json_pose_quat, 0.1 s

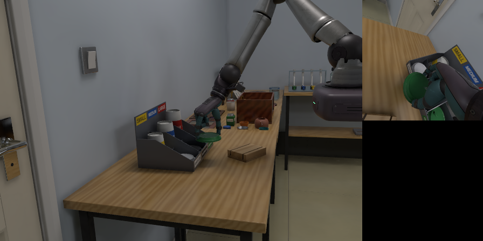R 513 42 105, 0 0 -100, 72 70 0, 51, tips 15 1 125, 15 90 126, 6 44 66, -10 41 59, -21 40 54. Base. Camera 230 1168 427, 31 -92 -22, -95 -31 -5
{"arm": {"position": [0.513, 0.042, 0.105], "rotation": [0.002, -0.389, -0.921, 0.001], "gripper": 0.051, "thumb": [0.015, 0.001, 0.125], "index": [0.015, 0.090, 0.126], "middle": [0.006, 0.044, 0.066], "ring": [-0.010, 0.041, 0.059], "little": [-0.021, 0.040, 0.054]}, "base": [0.000, 0.000, 0.000]}

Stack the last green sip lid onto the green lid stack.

{"arm": {"position": [0.546, -0.020, 0.117], "rotation": [-0.002, -0.391, -0.920, 0.001], "gripper": 0.035, "thumb": [0.015, 0.006, 0.125], "index": [0.015, 0.085, 0.126]}}
